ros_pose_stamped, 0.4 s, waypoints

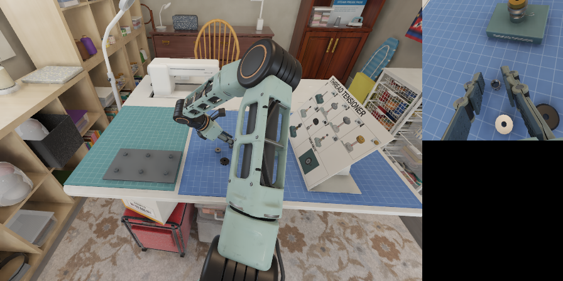R 449 -370 54, -13 -69 -71, -98 19 -1, 32. Base. Camera -13 84 616, 60 -45 -66, -60 -80 0
pose: {position: {x: 0.4495, y: -0.3696, z: 0.0539}, orientation: {x: 0.586, y: -0.716, z: 0.243, w: 0.290}}
gripper: {position: 0.0320}
base: {forward: 0.0000, left: 0.0000, turn_left: 0.000}

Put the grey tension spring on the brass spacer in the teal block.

pose: {position: {x: 0.4502, y: -0.3691, z: 0.0328}, orientation: {x: 0.589, y: -0.717, z: 0.235, w: 0.289}}
base: {forward: -0.0002, left: -0.0002, turn_left: 0.000}
